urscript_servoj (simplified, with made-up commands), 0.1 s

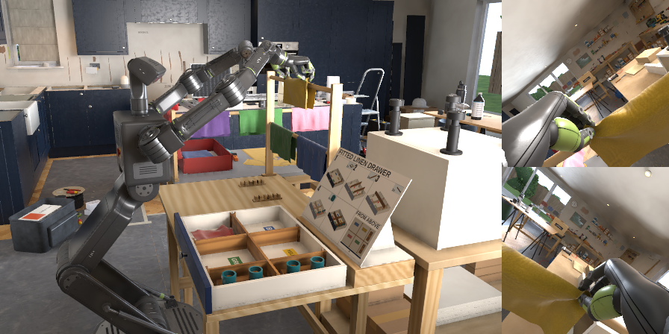R joints 125 10 -92 48 67 -66 46, 693 -85 556, 50 -3 -87, 86 -6 50, 0, tips 15 45 122, 23 55 125, 2 51 123, -10 43 56, -22 42 50. L joints 122 17 -88 45 75 -59 29, 712 149 556, 50 -3 -86, -86 7 -50, 0, tips 18 -42 123, 23 -54 126, 6 -46 122, -10 -43 56, -22 -42 51. Torso joints 380. Base. Camera -221 -1701 717, 37 89 -28, 93 -38 0
right: servoj([2.1796, 0.1718, -1.6131, 0.8336, 1.1766, -1.1505, 0.8068])
right: rq_move(255)
right: set_thumb([0.015, 0.045, 0.122])
right: set_index([0.023, 0.055, 0.125])
right: set_middle([0.002, 0.051, 0.123])
right: set_ring([-0.010, 0.043, 0.056])
right: set_little([-0.022, 0.042, 0.050])
left: servoj([2.1312, 0.3038, -1.5395, 0.7904, 1.3015, -1.0249, 0.4999])
left: rq_move(255)
left: set_thumb([0.018, -0.042, 0.123])
left: set_index([0.023, -0.054, 0.126])
left: set_middle([0.006, -0.046, 0.122])
left: set_ring([-0.010, -0.043, 0.056])
left: set_little([-0.022, -0.042, 0.051])
set_torso([0.380])
set_base([0.000, 0.000, 0.0000])

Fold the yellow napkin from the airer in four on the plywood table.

right: servoj([2.1861, 0.1717, -1.6087, 0.8306, 1.1799, -1.1572, 0.8002])
right: set_thumb([0.019, 0.069, 0.109])
right: set_index([0.020, 0.037, 0.117])
right: set_middle([0.005, 0.041, 0.117])
right: set_little([-0.021, 0.041, 0.051])
left: servoj([2.1391, 0.3027, -1.5348, 0.7861, 1.3048, -1.0339, 0.4934])
left: set_thumb([0.020, -0.071, 0.107])
left: set_index([0.019, -0.034, 0.118])
left: set_middle([0.005, -0.037, 0.116])
left: set_ring([-0.011, -0.042, 0.056])
left: set_little([-0.021, -0.041, 0.051])
set_base([0.000, 0.000, 0.0001])
